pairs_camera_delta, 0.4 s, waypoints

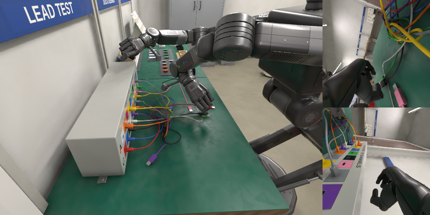R -180 -204 727, -82 57 -6, 20 20 -96, 6, tips 17 32 106, 18 62 108, 6 43 74, -10 40 66, -21 39 59. L 182 21 684, 59 76 28, 0 -35 94, 16, tips 17 -26 107, 17 -68 108, 6 -44 74, -10 -40 66, -22 -39 59. Base. Camera 431, -2 -83 -56

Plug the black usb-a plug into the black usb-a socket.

R: position x=+0 y=+0 z=+0 rotation rx=-0.1 ry=+0.0 rz=+0.0 grip=-1 thumb thumb_x=+0 thumb_y=-1 thumb_z=+0 index index_x=+0 index_y=+0 index_z=+0 middle middle_x=+0 middle_y=+0 middle_z=+0 ring ring_x=+0 ring_y=+0 ring_z=+0 little little_x=+0 little_y=+0 little_z=+0 | L: position x=-2 y=-8 z=-1 rotation rx=+5.8 ry=+2.7 rz=+4.5 thumb thumb_x=+0 thumb_y=+0 thumb_z=+0 index index_x=+0 index_y=+0 index_z=+0 middle middle_x=+0 middle_y=+0 middle_z=+0 little little_x=+0 little_y=+0 little_z=+0
